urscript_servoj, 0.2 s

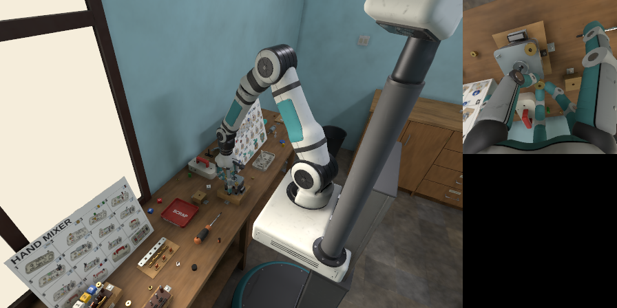R joints 15 28 125 0 26 -39, 465 -107 135, 0 0 -100, 91 41 0, 15, tips 0 -15 147, 97 -32 141, 9 12 146, -9 13 146, -97 -32 141. Torso joints 742. Base. Camera -21 662 958, 41 -69 -60, -85 -52 2
servoj([0.2593, 0.4929, 2.1833, -0.0038, 0.4615, -0.6809])
rq_move(231)
set_thumb([0.000, -0.015, 0.147])
set_index([0.097, -0.032, 0.141])
set_middle([0.009, 0.012, 0.146])
set_ring([-0.009, 0.013, 0.146])
set_little([-0.097, -0.032, 0.141])
set_torso([0.742])
set_base([0.000, 0.000, 0.0000])

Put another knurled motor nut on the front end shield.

servoj([0.2599, 0.5056, 2.1810, -0.0038, 0.4506, -0.6815])
rq_move(254)
set_thumb([0.000, -0.010, 0.144])
set_middle([0.007, 0.009, 0.145])
set_ring([-0.006, 0.011, 0.144])
